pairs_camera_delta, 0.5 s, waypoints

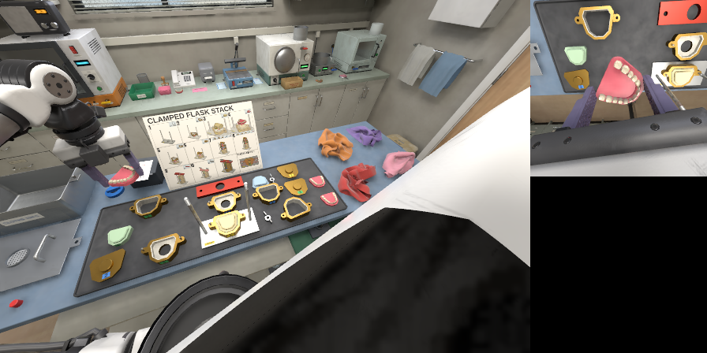R -366 -2 453, -1 66 75, 87 -36 33, 68. Base. Camera 610, 0 -66 -75

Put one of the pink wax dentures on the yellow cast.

position x=+148 y=+9 z=-3 rotation rx=-0.3 ry=+23.4 rz=+26.0 grip=-4
